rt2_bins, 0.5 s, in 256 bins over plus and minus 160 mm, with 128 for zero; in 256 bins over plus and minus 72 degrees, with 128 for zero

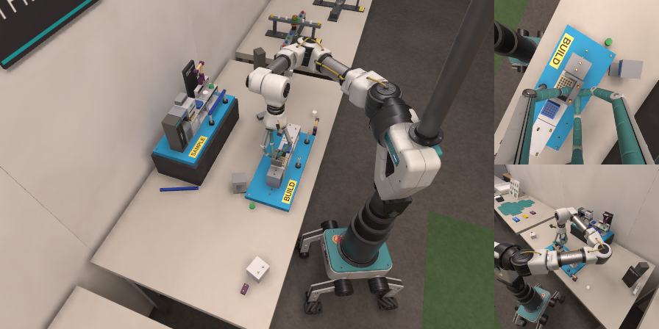R 415 -179 126, 1 16 -99, 91 -41 -5, 8, tips 0 -16 199, 5 5 196, -5 5 197. Base. Camera 523 585 1084, 0 -60 -80, -100 5 -3

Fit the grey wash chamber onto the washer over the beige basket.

0 128 128 119 128 128 128 249 128 128 128 129 128 129 128 128 128 128 128 128
